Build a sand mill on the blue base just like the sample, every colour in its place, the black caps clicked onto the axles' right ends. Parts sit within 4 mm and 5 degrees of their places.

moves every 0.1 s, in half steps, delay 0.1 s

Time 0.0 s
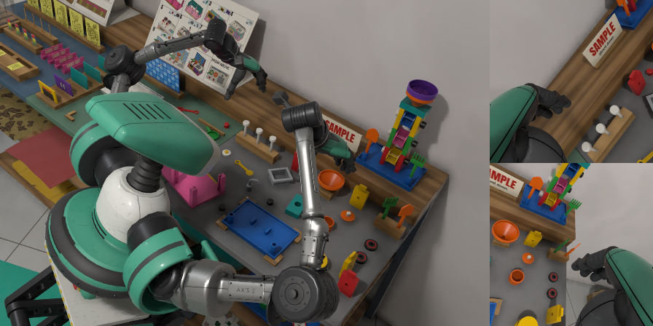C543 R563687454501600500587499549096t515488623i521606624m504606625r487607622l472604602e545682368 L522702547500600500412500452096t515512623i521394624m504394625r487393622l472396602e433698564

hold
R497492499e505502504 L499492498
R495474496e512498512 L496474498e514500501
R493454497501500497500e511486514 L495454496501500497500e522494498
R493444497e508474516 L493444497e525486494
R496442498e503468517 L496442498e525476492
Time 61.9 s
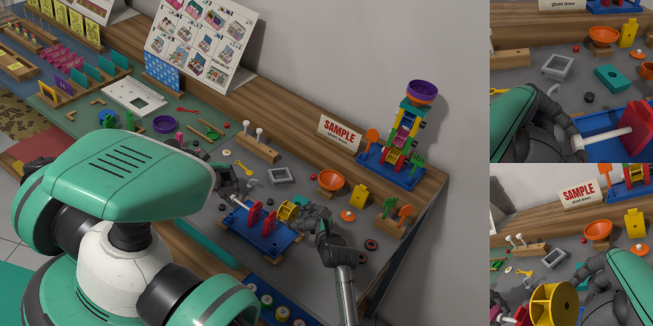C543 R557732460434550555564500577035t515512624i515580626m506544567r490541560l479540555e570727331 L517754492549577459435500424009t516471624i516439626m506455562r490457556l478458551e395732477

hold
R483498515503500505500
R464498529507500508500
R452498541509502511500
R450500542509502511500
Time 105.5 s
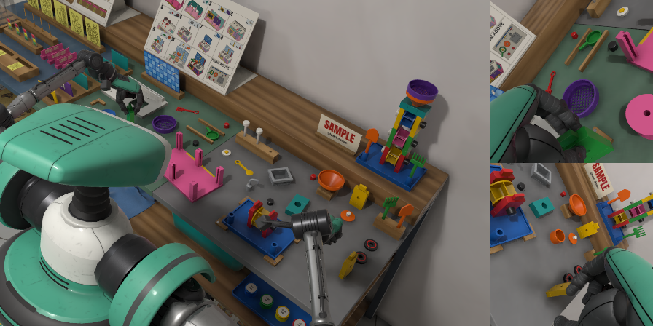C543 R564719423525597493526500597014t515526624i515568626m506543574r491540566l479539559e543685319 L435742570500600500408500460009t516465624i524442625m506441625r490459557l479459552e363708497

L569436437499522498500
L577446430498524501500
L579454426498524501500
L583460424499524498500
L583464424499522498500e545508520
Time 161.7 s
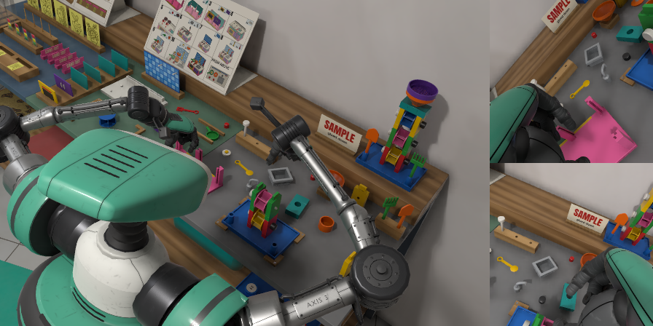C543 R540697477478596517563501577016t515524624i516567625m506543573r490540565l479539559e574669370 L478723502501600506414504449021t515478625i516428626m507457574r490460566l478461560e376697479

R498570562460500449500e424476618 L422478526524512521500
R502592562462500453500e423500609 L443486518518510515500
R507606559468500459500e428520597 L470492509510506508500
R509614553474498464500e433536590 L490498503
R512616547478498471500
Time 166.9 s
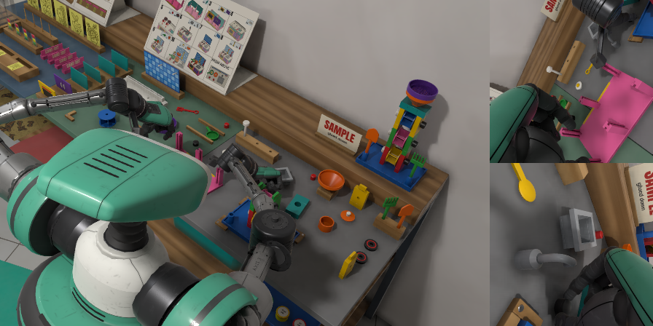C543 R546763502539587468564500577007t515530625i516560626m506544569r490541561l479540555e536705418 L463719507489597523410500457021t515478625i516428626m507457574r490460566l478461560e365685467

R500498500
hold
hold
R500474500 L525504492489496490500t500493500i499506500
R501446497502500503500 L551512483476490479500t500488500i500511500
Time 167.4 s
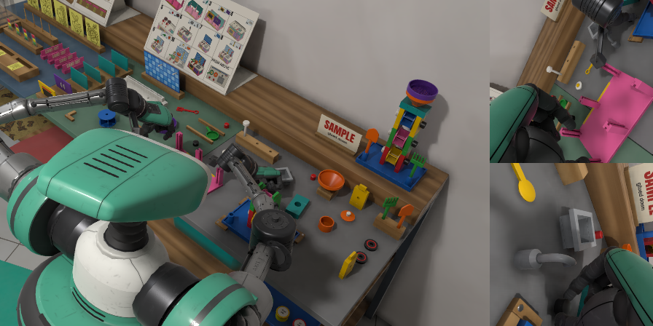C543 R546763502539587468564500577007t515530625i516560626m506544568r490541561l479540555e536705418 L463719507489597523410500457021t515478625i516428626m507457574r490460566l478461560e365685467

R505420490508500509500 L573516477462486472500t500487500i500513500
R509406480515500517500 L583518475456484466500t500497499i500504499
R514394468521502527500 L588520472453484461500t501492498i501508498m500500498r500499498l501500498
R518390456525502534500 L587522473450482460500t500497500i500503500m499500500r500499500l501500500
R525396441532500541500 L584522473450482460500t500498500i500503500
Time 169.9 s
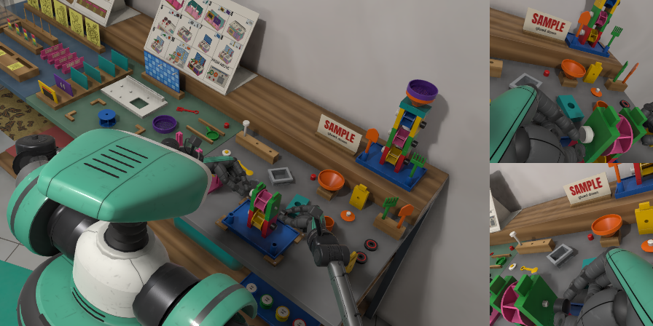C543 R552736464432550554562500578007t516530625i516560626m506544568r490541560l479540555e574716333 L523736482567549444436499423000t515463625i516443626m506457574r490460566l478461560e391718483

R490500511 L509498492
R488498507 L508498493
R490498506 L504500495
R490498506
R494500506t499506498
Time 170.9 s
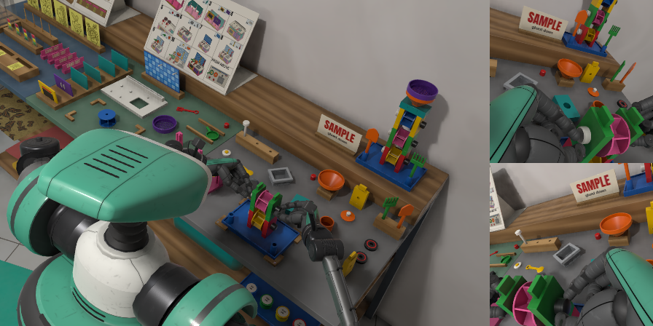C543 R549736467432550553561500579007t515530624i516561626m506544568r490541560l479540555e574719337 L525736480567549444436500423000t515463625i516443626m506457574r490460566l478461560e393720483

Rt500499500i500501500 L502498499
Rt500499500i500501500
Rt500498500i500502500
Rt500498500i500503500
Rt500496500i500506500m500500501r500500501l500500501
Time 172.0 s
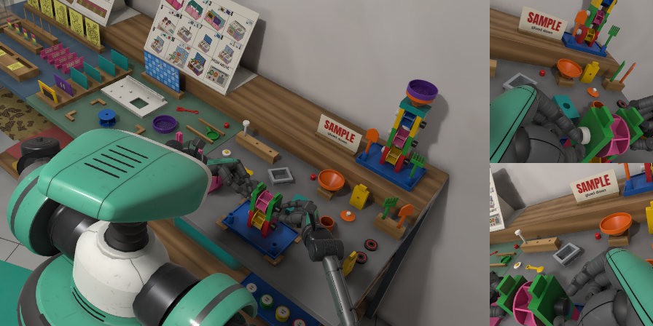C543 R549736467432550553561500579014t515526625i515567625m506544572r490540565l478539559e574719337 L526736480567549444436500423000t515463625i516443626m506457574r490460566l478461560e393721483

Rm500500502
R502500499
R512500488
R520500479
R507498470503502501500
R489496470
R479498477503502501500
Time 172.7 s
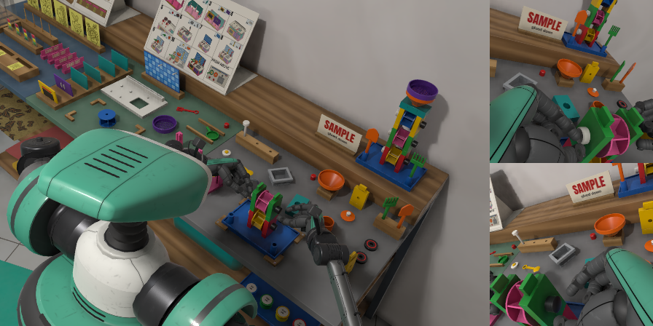C543 R551736463432550554562499579014t515526625i515567625m507544574r490540566l478539559e574717333 L526736480567549444436500423000t515463625i516443626m506457574r490460566l478461560e393721483

R480498491503502501500
R484500500 L503500498
R489500504 L506500494
R490500506 L509500492
R488500507 L510500489
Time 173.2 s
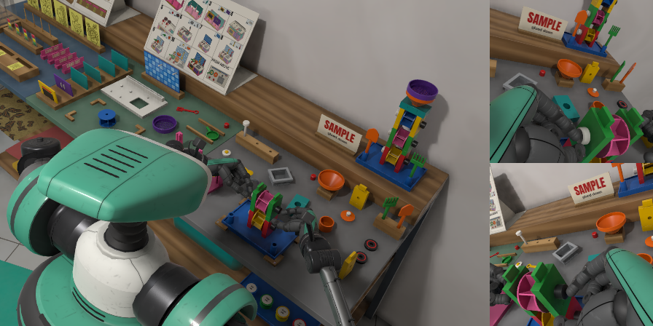C543 R548735461433549556563498578014t515526625i515567625m507544574r490540566l478539559e573716330 L526736480567549444436500423000t515463625i516444626m506457574r490460566l478461560e394721483

R485500509i500501501 L512500486
R481500511 L513500483
Li499495501
hold
R486500504i501500501 L507500489i498490503
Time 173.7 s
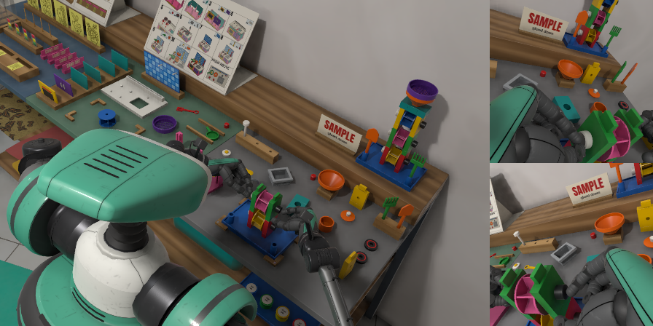C543 R548735462434549557564498577014t515526625i515568625m507544574r490540566l478539559e573717331 L527736480567549445437500423000t515463625i517450623m506457574r490460566l478461560e394721483

R492500498e503492501 L500500493i498489504
R497500495 L495500499i498488504
R503500493 L492502502i499490503
L493500504i499495501
R503498498500500500500 L498500504i500502499
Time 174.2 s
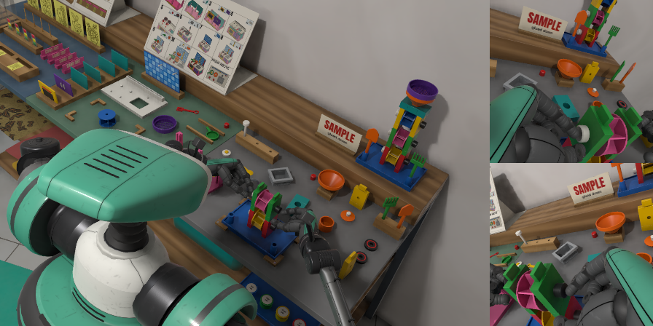C543 R548736460433549556563498578015t515526625i516568626m507544574r490540566l478539559e573715330 L525736480567549444436500423001t515463625i515438627m506457574r490460566l478461560e393721483

Li501506498
hold
hold
Li500501500
R503498498 L497498502
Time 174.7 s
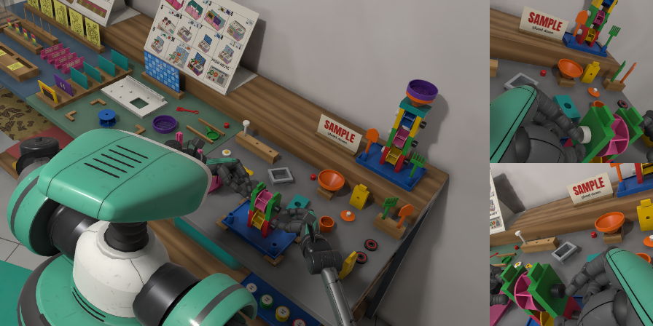C543 R548735460433549556563498578015t515526625i516568626m507544574r490540566l478539559e573715329 L525736481567549444436500423000t515463625i516443626m506457574r490460566l478461560e393720483

R513492490 L484488512501500502500
R520486483 L466478525505502504500
R514488485 L446470535516506511500
R505494492 L430466540527510521500
L420462541536512529500
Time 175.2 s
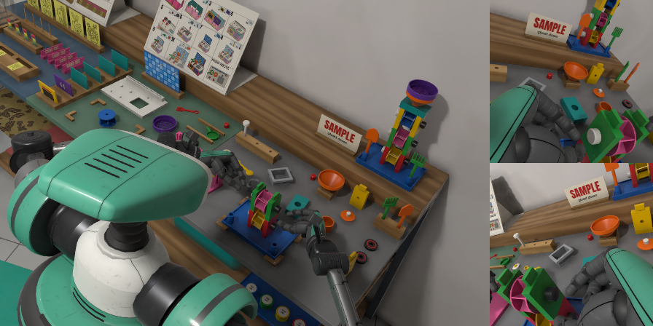C543 R551733458433549556563498578015t515526625i516568626m507544574r490540566l478539559e573712327 L519733485564554445435501424000t515463625i516443626m506457574r490460566l478461560e388714483

L414464540541516533500
L416466535545518536500
L416470532548518537500
L419474528549518538500
R500500500 L419478525549516538500
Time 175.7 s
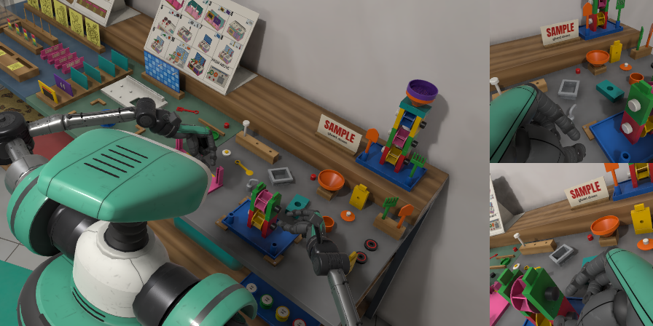C543 R551733458433549556563498578015t515526625i516568626m507544574r490540566l478539559e573712327 L497726495538586465424507435000t515463625i516443626m506457574r490460566l478461560e377700480

L420480523547516539500
L420482523547518539500
L418482524546518538500
L418482524545516536500
L428486520536512529500
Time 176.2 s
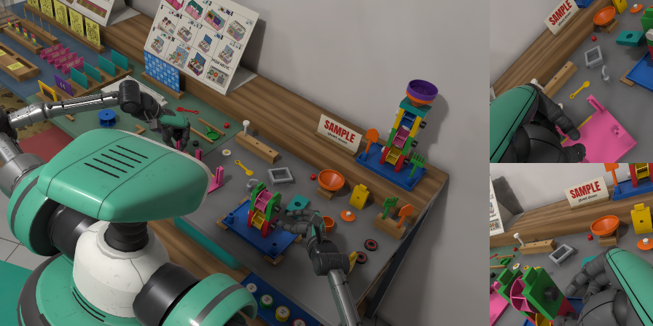C543 R551733458433549556563498578015t515526625i516568626m507544574r490540566l478539559e573712327 L475722503504600502413505451000t515463625i516443626m506457574r490460566l478461560e370691474

L447490516527510521500
L471494510514506512500
L490496503506502506500
hold
L500500500
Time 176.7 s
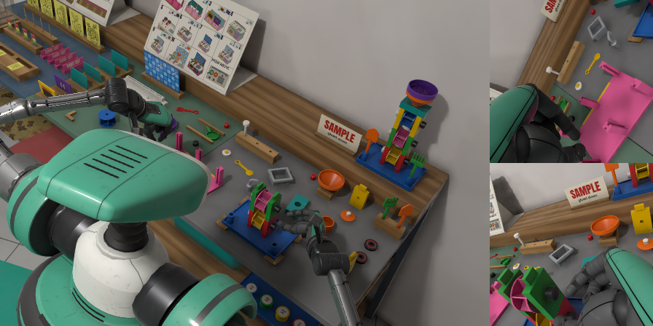C543 R551733458433549556563498578015t515526625i516568626m507544574r490540566l478539559e573712327 L463719507489597523409500458000t515463625i516443626m506457574r490460566l478461560e365685467

hold
B506498500
B515497501
B524495502
B529494502
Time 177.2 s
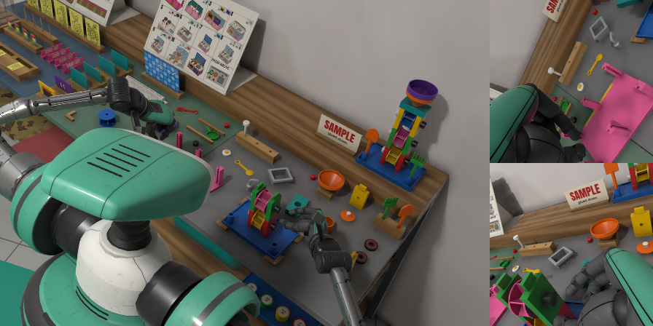C543 R554733460433549556563498578015t515526625i516568626m507544574r490540566l478539559e576712328 L465719509489597524410500457000t515463625i516443626m506457574r490460566l478461560e367685469

B530494501
B525495501
B516497501
hold
hold
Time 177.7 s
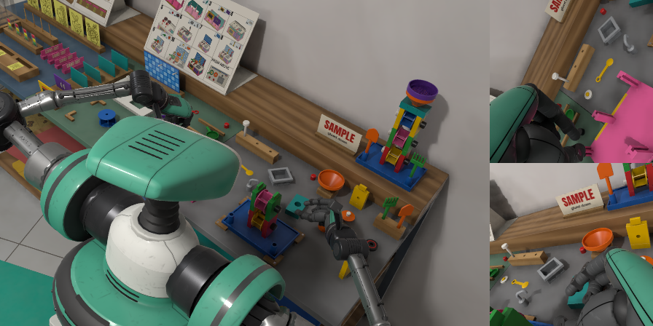C543 R564734469432548555563499578015t515526625i516568626m507544574r490540566l478539559e586712337 L475720518488597523410499457000t515463625i516443626m506457574r490460566l478461560e376685477

hold
hold
hold
hold
hold
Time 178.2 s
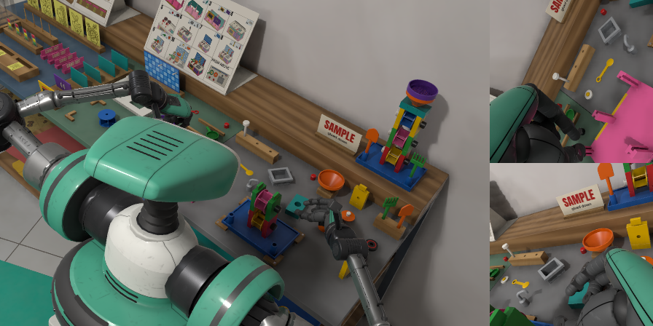C543 R563734468432549555563498578015t515526625i516568626m507544574r490540566l478539559e586712338 L475719518489597523410500457000t515463625i516443626m506457574r490460566l478461560e377685477

R499498498
hold
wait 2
Rt500498500i500504500m500500502
Rt499487502i500515502m499500516
Rt499474501i503527501m498517539
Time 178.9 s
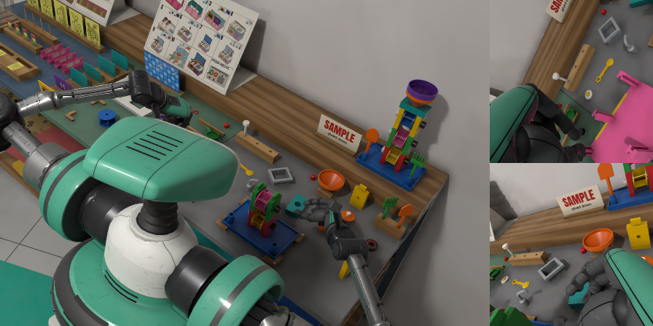C543 R563733468432549555563498578015t515526625i516569626m507544574r490540566l478539559e586712338 L474719518489597523410500457000t515463625i516443626m506457574r490460566l478461560e377685477

Rt500468499i507530498m498550546
Rt501475497i506521496m501552531
Ri505510497m502538509
Rm502520500
hold
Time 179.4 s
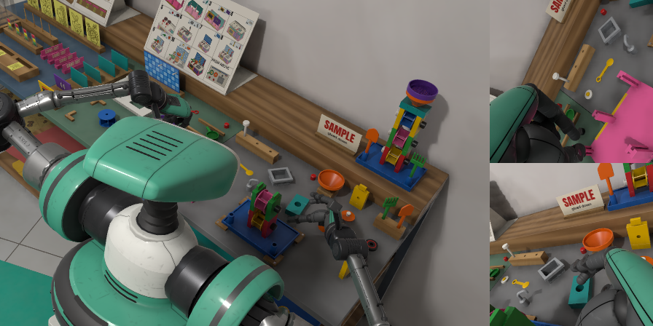C543 R563733468432549555563498578095t515489623i522603625m506596626r490540566l478539559e586712338 L474719518489597523410500457000t515463625i516443626m506457574r490460566l478461560e377685477

hold
Rm500502500
R505498504498500497500t500508502i500499500m500496500
R525498518492500491500t500514502i500493500m500490500
R547496535485500483500t500515501i500492499m500488500
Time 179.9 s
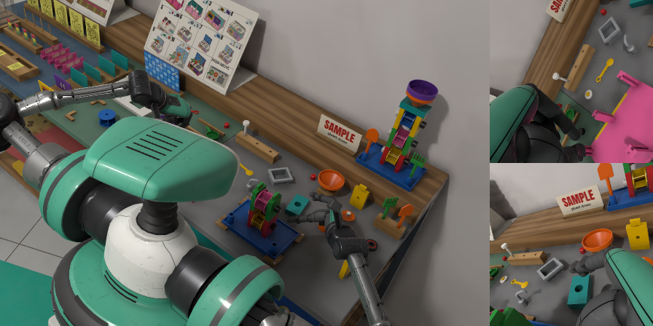C543 R565733470434552554563498578089t515495625i523598627m507601625r490540566l478539559e586712339 L474719518489597523410500457000t515463625i516443626m506457574r490460566l478461560e377685477

R565492550477500474500t500510500i500494499m500488500
R576488559473502467500t499508499i500492499m500488500
R580486564471502464500t499511500i500489500m500488500
R580486564468502463500t500512500i500489500m500488500
R580488564467502461500t500511500i500488500m500488500e506470611
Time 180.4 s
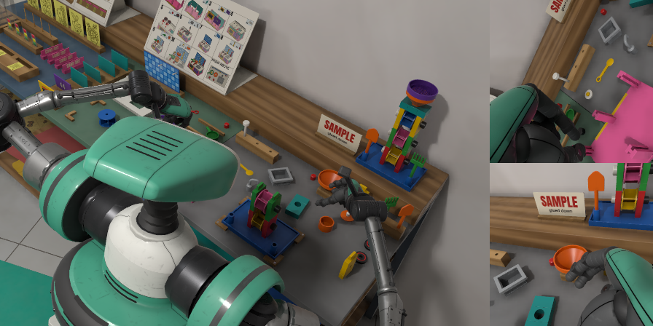C543 R585732484452578539563500578053t515514625i523582626m507581625r490540566l478539559e590713362 L474719518489597523410500457000t515463625i516443626m506457574r490460566l478461560e377685477

R581492565466502460500t500509500i500488500m500488500
R580498566467502457500t500508500i500493500m500495500
R577506566467502457500t500503500i500494500m500496500
R576520564467502457500i500499500m500499500
R566532556469502460500t501503499i500497499m500496499r500500499l501500499
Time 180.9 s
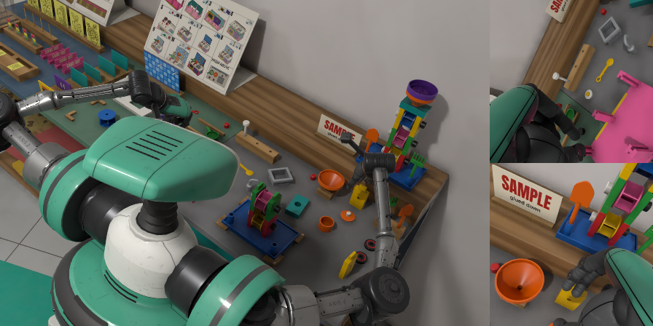C543 R604732498480597516563501577031t515523625i523570626m506570626r490540566l478539559e588706385 L474719518489597523410500457000t515463625i516443626m506457574r490460566l478461560e377685477

R548538541476502468500t500501500i500499500m500499500r500500501l501500500
R531534524484502477500t500504499i500497499m500498499r500500499
R515520510t500499500i500501500m500501500r500500501l500500501
Rt500500501i500501500
R502500499501500497500t500499501m500501501
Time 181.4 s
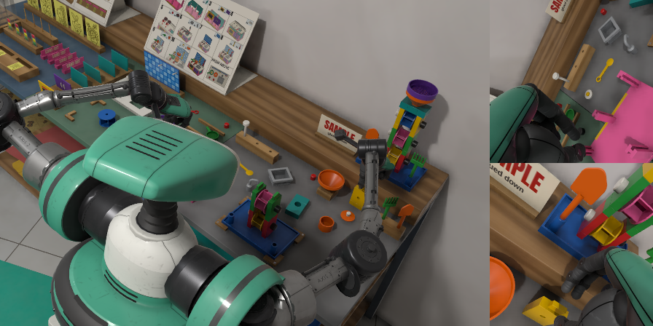C543 R614740505499600500564501576028t515525624i523568625m506568625r490540566l479539559e579701404 L474719518489597523410500457000t515463625i516443626m506457574r490460566l478461560e377685477

hold
R500506500
R498520501
R498536501502502499500
R498542501
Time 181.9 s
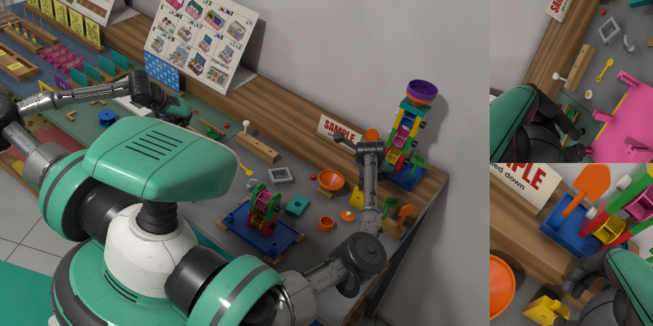C543 R614742505500600500564500576029t515525625i523569625m507569626r490540566l479539560e579702403 L474719518489597523410500457000t515463625i516443626m506457574r490460566l478461560e377685477

R500540500
R500530500499500498500
R500522500
R500510500500500500500
Re502494499
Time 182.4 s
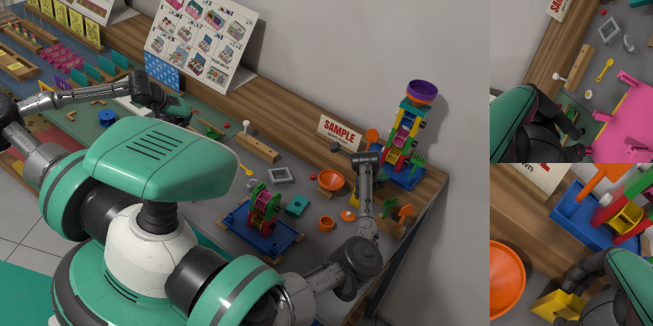C543 R614751506501600500565499576029t515525625i523569625m507569626r490540566l479539560e578706403 L474719518489597523410500457000t515463625i516443626m506457574r490460566l478461560e377685477

hold
hold
hold
R497498499t500506499i500497500m500495499
Rt500507499i500496500m500494499
Rt500506500m500495500
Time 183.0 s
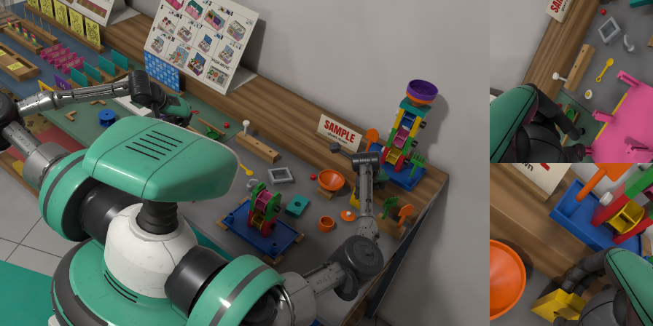C543 R614751505501600500565500576026t515526625i523568625m506568625r490540566l479539560e579705403 L474719518489597523410500457000t515463625i516443626m506457574r490460566l478461560e377685477

Rt500504500i500496500m500496500
Rt500503500i500496500m500496500
Rt500504500i500496500m500495500
Rt500504500i500496500m500495500
Rt500499500i500496500m500501500
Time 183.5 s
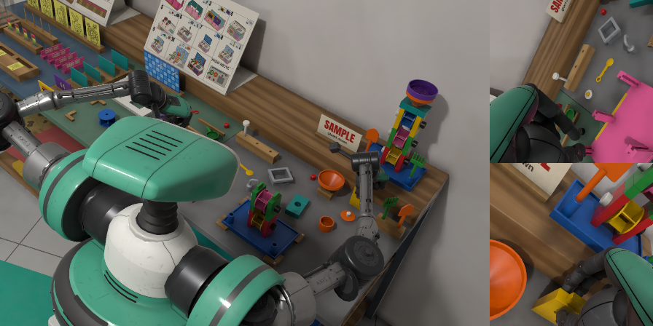C543 R614751505501600500565500576012t515533625i523561625m507560625r490540566l479539560e579705403 L474719518489597523410500457000t515463625i516443626m506457574r490460566l478461560e377685477

Ri500498500
Rt501510497i500498499m499495498r500500499l500500499
Rt502519494i499495498m499490497r500500497l500500497
Rt502524491i498491496m499488495
R500496500t502522492r500500497l501500497
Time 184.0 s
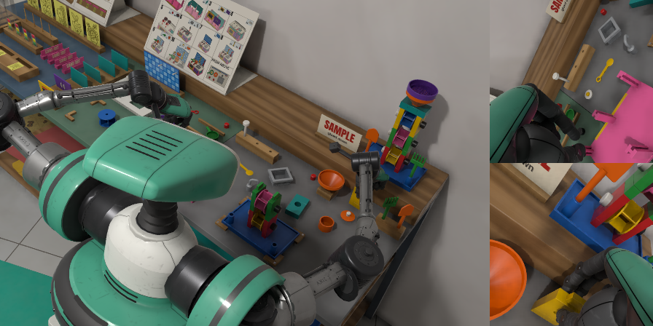C543 R614751505501600500565500576010t515535624i524560625m506559625r490540565l479539558e579705403 L474719518489597523410500457000t515463625i516443626m506457574r490460566l478461560e377685477

R500478500r500500497
R497454499r500500497l501501498
R491432496500494500500r500500497l500500498
R482418494500486500500
R469408491500476500500t501521492i499490497r500501497l500500498
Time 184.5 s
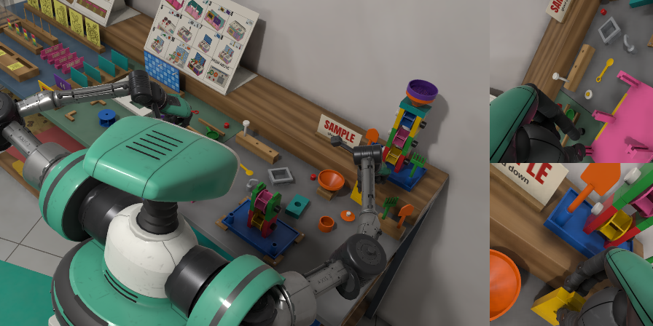C543 R613743505501600500564499577009t516536624i523560625m506559625r491540560l479540554e580702403 L474719518489597523410500457000t515463625i516443626m506457574r490460566l478461560e377685477

R457402486500470500500
R445404482498466501500e516466476
R438410479499462503500r499501499l500501499e516468476
R427420476499458503500
R419428474499454503500
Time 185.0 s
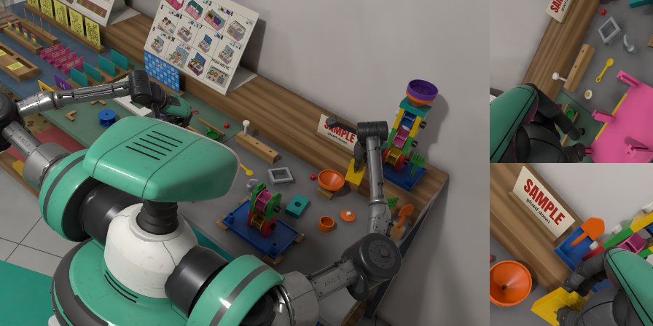C543 R601719501501600500542499591009t515536624i523560625m506559625r490541557l479540552e584695397 L474719518489597523410500457000t515463625i516443626m506457574r490460566l478461560e377685477

R412436471498452501500r500501499l500501499
R406446468499450503500
R400456467499448503500
R399466468499446503500
R396474467499444503500e501498497
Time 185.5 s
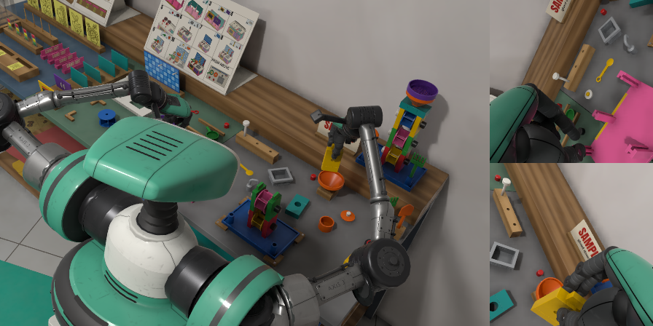C543 R578704494501600500501500600009t515536624i523560625m506559625r490542556l478542551e586692393 L474719518489597523410500457000t515463625i516443626m506457574r490460566l478461560e377685477

R393482466499444503500
R392490465498442501500
R392500465499442503500
R396508467499440503500
R401518468499442503500
